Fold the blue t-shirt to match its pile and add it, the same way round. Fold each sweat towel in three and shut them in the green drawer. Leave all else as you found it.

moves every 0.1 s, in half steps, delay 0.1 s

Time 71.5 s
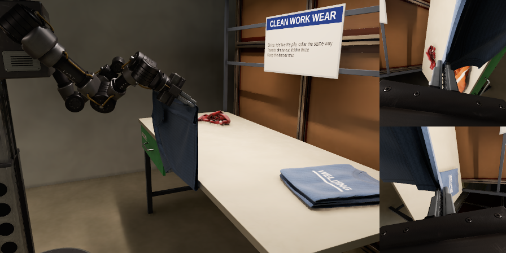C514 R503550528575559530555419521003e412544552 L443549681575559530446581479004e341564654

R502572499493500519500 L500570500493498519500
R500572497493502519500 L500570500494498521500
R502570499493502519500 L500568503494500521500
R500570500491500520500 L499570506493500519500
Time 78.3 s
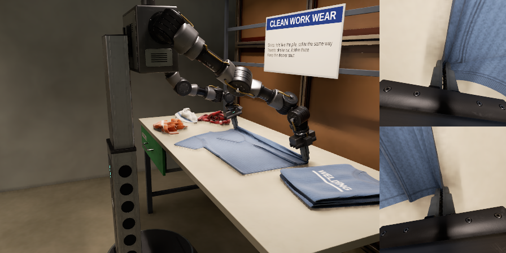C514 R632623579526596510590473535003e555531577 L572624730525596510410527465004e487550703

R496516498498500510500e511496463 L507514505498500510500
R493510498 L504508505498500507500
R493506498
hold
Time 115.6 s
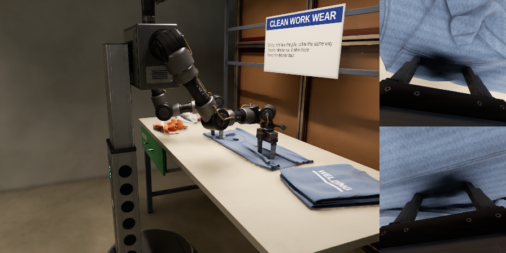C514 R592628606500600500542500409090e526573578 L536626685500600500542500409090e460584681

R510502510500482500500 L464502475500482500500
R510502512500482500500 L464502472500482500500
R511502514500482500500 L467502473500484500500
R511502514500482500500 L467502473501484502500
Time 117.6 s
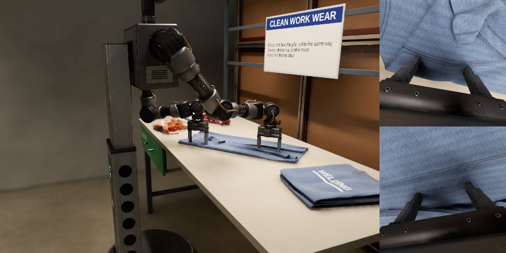C514 R599628622500600499586500450090e532565591 L508627655500600500586500450090e439588685

hold
hold
R500502503502498499500 L499502498500498500500
R502502512502492499500 L493502485500492500500
R501502520500486500500 L487502475500486500500
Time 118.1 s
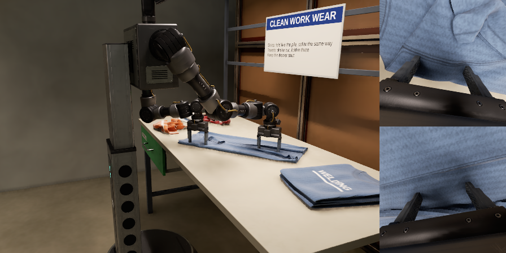C514 R599628623500600500587500451090e532565591 L508627654501600500588499452090e439588685

R500502526500484500500 L484502469500484500500
R499502524500482500500 L487502469500484500500
R498502525500482500500 L489502468501482502500
R498502525500482500500 L488502466500482503500
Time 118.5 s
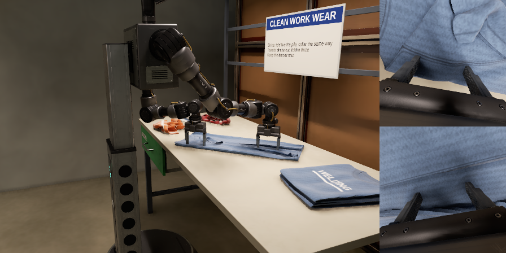C514 R599628628500600500593500462090e532563594 L505627648501600500593499462090e439588686

R497502528500482500500 L489502468498482501500
R496502527500482500500 L489502468500484500500
R495502528500482500500 L492502468500484500500
R493502526500484500500 L493502470500484500500
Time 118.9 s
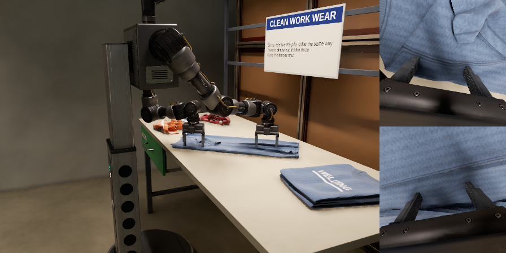C514 R598628633500600499596500473090e533561597 L502627642501600500596499473090e441588685

R493502529503482500500 L494502468498482501500
R493502529503482500500 L494502468498482501500
R492502528500482500500 L494502468500482500500
R492502528500484500500 L497502468500484500500
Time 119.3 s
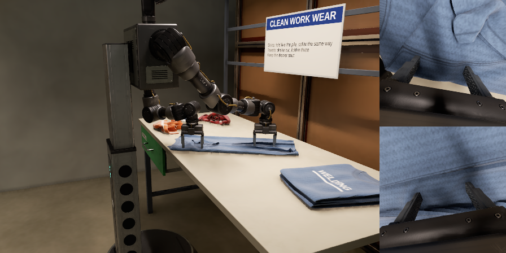C514 R597628639500600500599500486090e533560599 L501627635500600500599500486090e443588684

R490502529500482500500 L499502470500484500500
R489502530500482500500 L499502470498482501500
R487502529500482500500 L499502470498482501500
R487502529500484500500 L501502470498482501500
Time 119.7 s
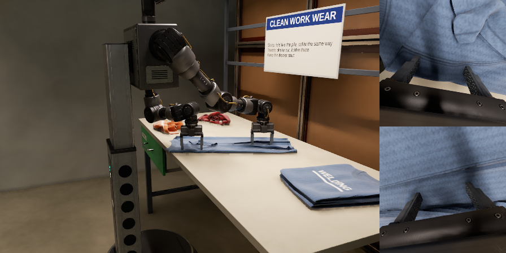C514 R594628645500600499600500500090e533558603 L500627628501600500600499500090e446587682

R487502529500484500500 L501502470500484500500
R486502530501482502500 L503502472501484502500
R485502528501482502500 L504502471500482500500
R483502527500482500500 L505502472498482501500
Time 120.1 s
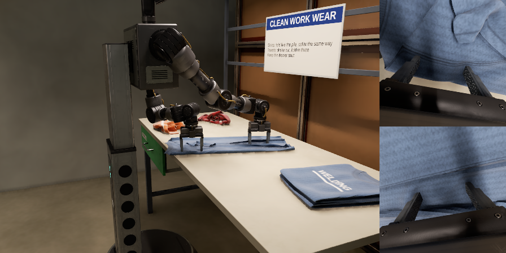C514 R592628651500600500599500512090e532555606 L500627622500600501599500512090e449587678

R482502528500482500500 L505502472498484501500
R480502529500482500500 L507502474500484500500
R480502529500482500500 L508502475500482500500
R480502529500484500500 L508502475500482500500
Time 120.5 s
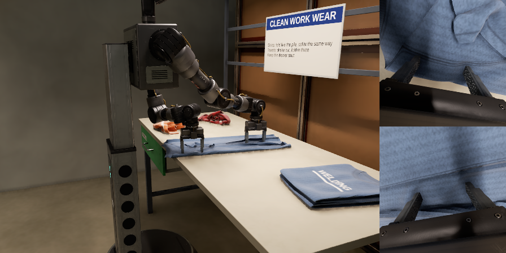C514 R588628656500600499597500524090e531554609 L500627617500600500597500523090e452586675

R480502529501484502500 L508502475498484501500
R482502525501484502500 L509500480498486501500
R500502500500500500500 L500500500500500500500
hold
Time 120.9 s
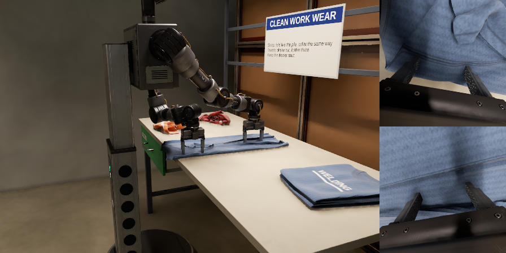C514 R586628660500600499595500531090e530553610 L501627614500600501595499531090e454586672

hold
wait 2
R500496497 L500498500
R501474486502496499500 L499476508498502501500
R498452473505490496490 L498454517498506501490
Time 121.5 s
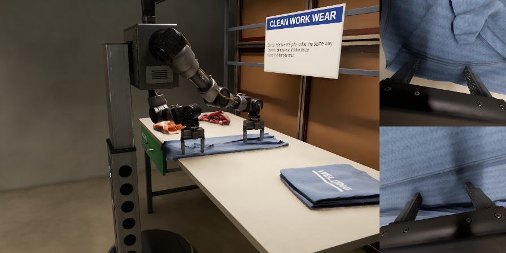C514 R586627660500600499595500531090e530553610 L501626614501600501595499531090e454586672

R492454462502480493500 L503456532503516497500
R486472457500472490500 L507474543508528494500
R486484457498466488500 L509484552509534492500
R487488459497464490500 L511488554509534492500
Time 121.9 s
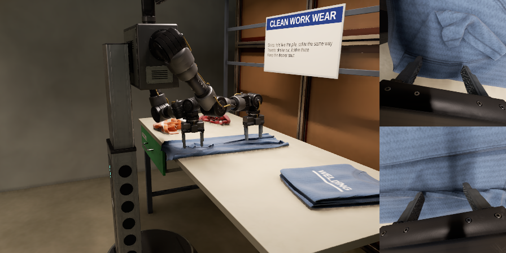C514 R585619653505600501590495543080e525565600 L502619620503600502598497520080e457585678

R486488457497464490500 L511488554509534492500
R486486457498464488500 L511486551509536492500
R484484459498464488500 L511486551509536492500
R485484460498466488500 L511486551509534492500
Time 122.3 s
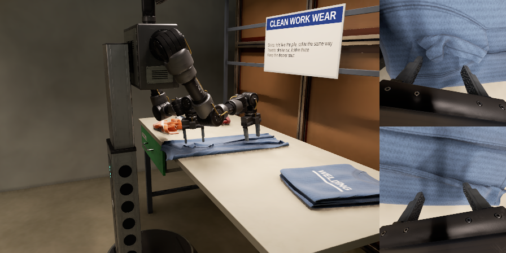C514 R582616644513599502576488565080e521573588 L504616631510599507599490494080e457585688

R485486460497466490500 L509486552509534492500
R485488460497466490500 L511486554509534492500
R485486460498466488500 L512486552509534492500
R487486459498466488500 L512486549509534492500
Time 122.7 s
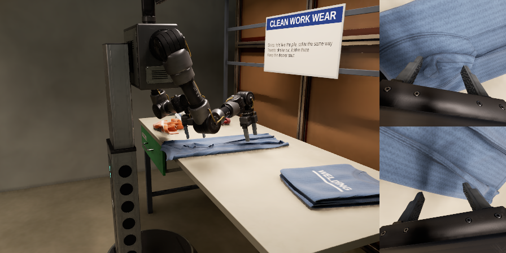C514 R579613636521598505556484582080e516578578 L506613642518598510594486469080e456584698

R487486459498466488500 L510486549509536492500
R484486462497466490490 L510488549509534492490
R483488473494468489500 L513490544511530494500
R480492483491468489500 L515492540515528496500
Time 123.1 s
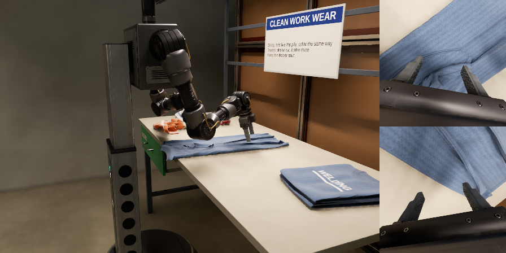C514 R576610627527596510532481593078e510583569 L508610652526596511582484445080e453582707

R480494488490470488500 L515492534516528497500
R480494488490470488500 L515492534516528497500
R479494487490470488500 L515492534516528497500
R477494488490470488500 L514492535516526497500
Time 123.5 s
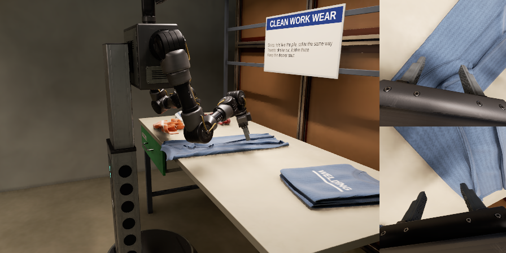C514 R572608624533594510509486599070e507584562 L511608660531594515568489428070e453579714

R478492489489470486500 L514492535516526497500
R478492489489470486500 L514492535515528496500
R479492487490470488500 L515492534515528496500
R477492488490470488500e489502471 L515492534516526497500
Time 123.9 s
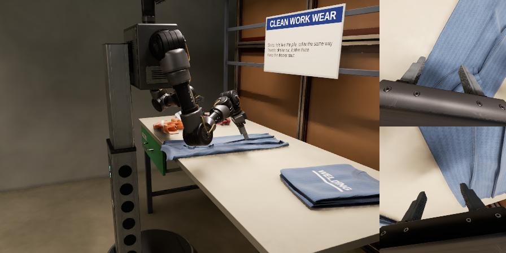C514 R567607622540591511486494599070e507584554 L514607668537591519553496415070e452576720

R478492489490470488500e491500471 L515492534516526497500
R478494489490470488500 L512492534516528497500
R478494489490470488500 L514492533516528497500
R478492489490470488500 L515492534516528497500e495480535
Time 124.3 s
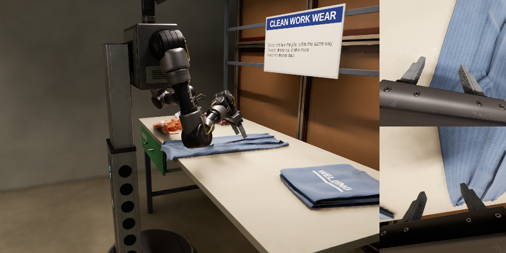C514 R562605619546588514465504593070e506584547 L517605675543588521535505406070e451573726

R478492489490470488500 L515492534515528496500e492478535
R478492489490470488500 L515492534515528496500e488480533
R478492489488470489500 L514492533516526497500e487480529
R478494489488472489500 L514492530514524499500e488482526
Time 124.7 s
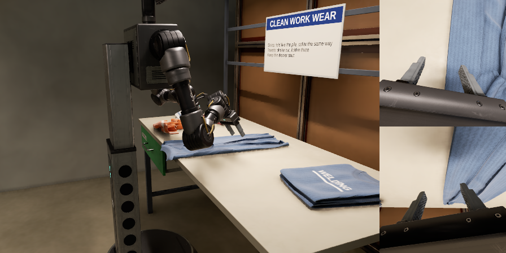C514 R558603617551584518446515583070e507583539 L520603682549584521515516402070e450569733

R486496493494482492500 L509494521509516498500
hold
hold
hold
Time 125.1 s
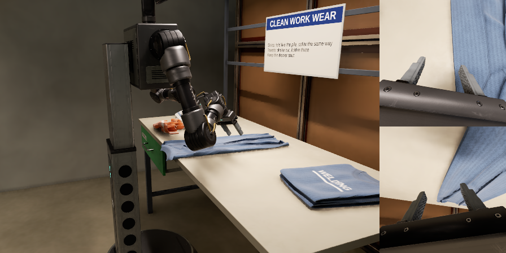C514 R555602616553582520437522574070e509581534 L522602686553582521504522403070e448566737

hold
hold
L502500499
hold
hold
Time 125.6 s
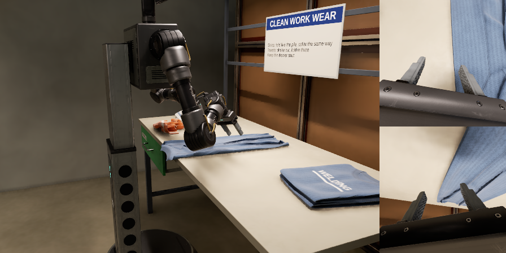C514 R555602616553583520437522574070e508581534 L522602686553582521504522403070e448566737

hold
R500500500 L499500498 B497500500
B489500500
B478500500
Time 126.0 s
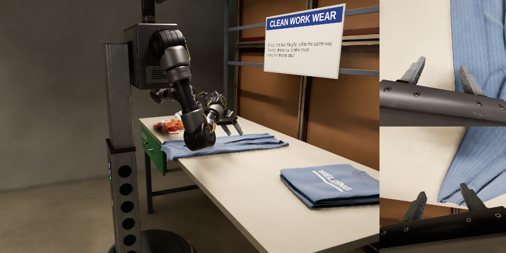C514 R555603615552583520437522574070e508581534 L522603686553582521504522403070e448566737

B466500500
B455500500
B446500500
B440500500
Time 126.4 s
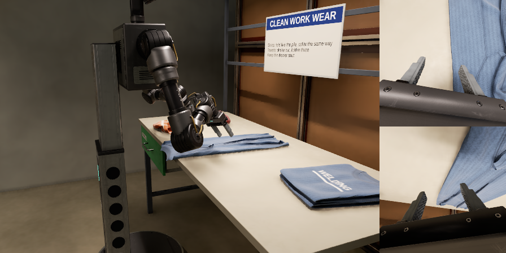C514 R540602610552583520437522574070e495581529 L507602680553582521504522403070e435566732

B436500500
B435500500
L500500500 B435500500
B437500500
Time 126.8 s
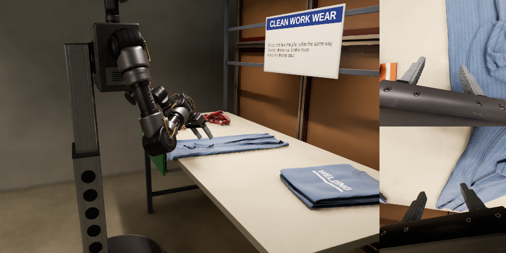C514 R517602601553583520437522574070e470581520 L484602671553582521504522403070e410566722

B442500500
B449500500
B458500500
B470500500
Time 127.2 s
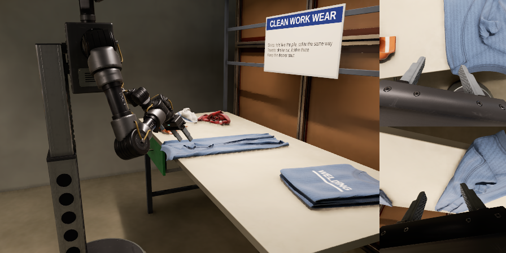C514 R493602592553582520437522574070e447581510 L460602662553582521504522403070e387566713

B481500500
hold
hold
B500500500
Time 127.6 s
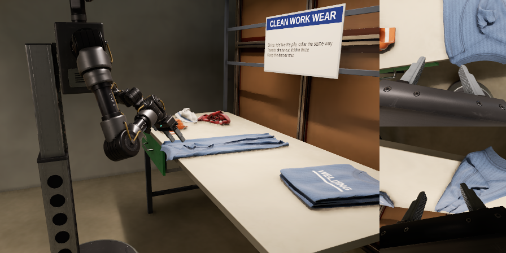C514 R485602589553582521437522574070e439581507 L452602659553582521504522403070e378566710

Le511492507
Le527478520
Le540468527
Le543464524
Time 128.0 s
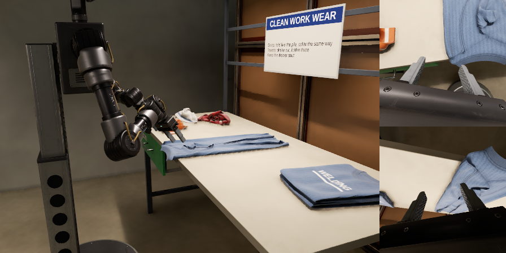C514 R485602589553582520437522574070e438581507 L452602659553582521504522403070e381564712

Le543466521
Le545466517
Le546466514
Le547466510
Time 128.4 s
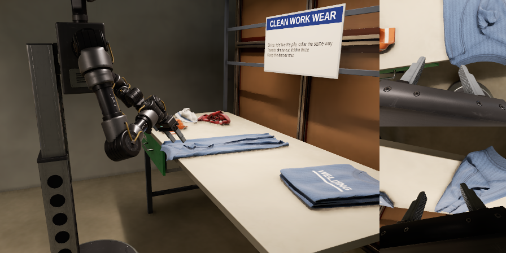C514 R485602589553583520437522574070e438581507 L453602659553582521504522403070e390557717

R497502500500498500490 L500502500500502500490e542468510
R493516501500486497500 L497516503502514499500e514478514
R487526503501474494500 L493528501503524497500e487486519
R484526503501474494500 L490528500505524496500e478488518
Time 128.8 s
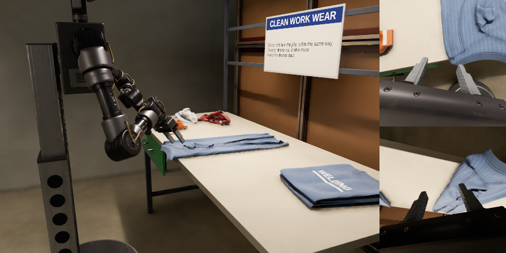C514 R484604589552582522434522572065e439580505 L453604659554582519500523403060e398550719

R484520508502478496500 L492520499502520496500e486484514
R486520511503480497500e624422480 L496518501500518497500e497482515
R485520510502482499500e648396497 L494520499502516499500e505480512
R483520511501486502500e637392521 L496516501502514499500e512480508
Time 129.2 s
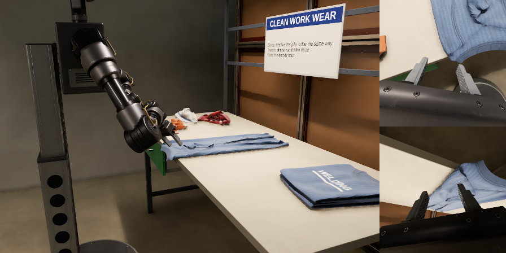C514 R481608591551579533423525559060e459568498 L451609659559580511485525404060e395547723

R485520504500488500500e617396535 L494514499502512499500e512484505
R494520487497490500500e600396539 L493510501502510499500e511488504
R493520485498490501500e575412544 L494510499502510499500e501492502
R492516494500490500500 L496510498502510499500e491498502
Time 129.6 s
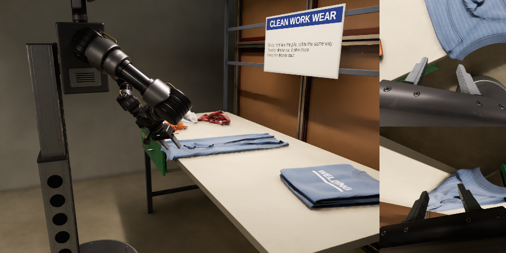C514 R479611591549579536419526553060e485546505 L450612659560579508477526406060e398543724

R494516492500490497500e546438558 L494512499502512499500e487504503
R492522491499484496500e540442573 L493518501500516497500e477504506
R492526494501478494500e522468565 L491526502502522496500e474500509
R486530499501472494500e498510525 L490532503503528495500
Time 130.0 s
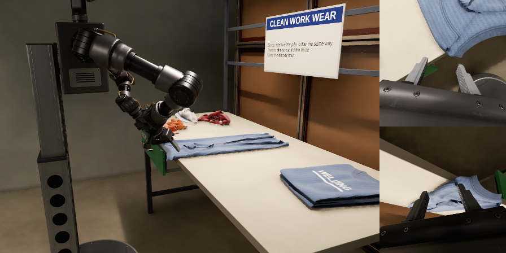C514 R478615590547579540415527546060e496532518 L449614659562579503469527409060e395544725

R482532500499470493500e486530493 L489534499505530496500e476498512
R484528503500474487500e472552485 L492528496509526492500e464520501
R491522505501480476500e457576489 L497520497517520483500e459544482
R495516507499484467500e442592493 L499516498522516477500
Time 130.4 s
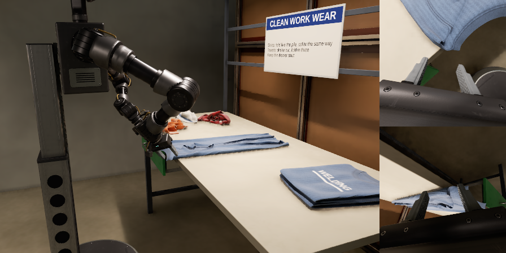C514 R475621590543576549410532528060e494537520 L448621659565576493453533418060e390545726

R498514507499486464500e435592491 L500514500524516475500
R499514506499486464500e434584487 L502514499525514474500
R501514507499486464500e436572485 L503512497525514474500
R499512506499486464500e437562487 L502512496525512477500
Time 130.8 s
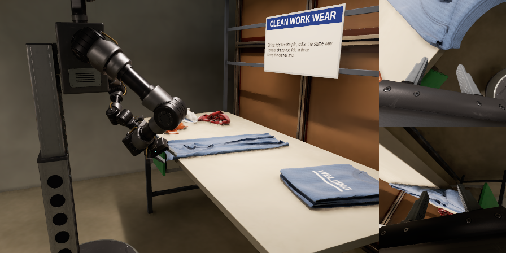C514 R474625591554564554418555516060e482554518 L448625659577563497452556433060e384556720

R498512507499488464500e439554486 L500512497525512477500e465538467
R496512508499486464500e442548486 L500514497525514474500e455538467
R495512509499486464500e447542487 L499512498525514474500e456534472
R494512508499486464500e449538488 L499512496524514475500e463530471
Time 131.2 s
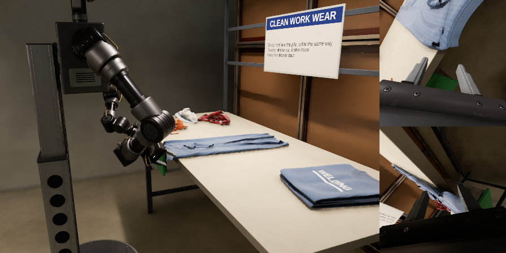C514 R474627593562552559431572509060e470565515 L448627658586551499456572447060e378564713

R495512507498486466500e451532491 L501512494525514477500e463528471
R496510508496494467500e445534496 L501508494526510478500e466530466
R496504511494504468500e426544499 L501504494525502480500e467534457
R496500511493512470500e410548501 L502500496525494480500e469536447
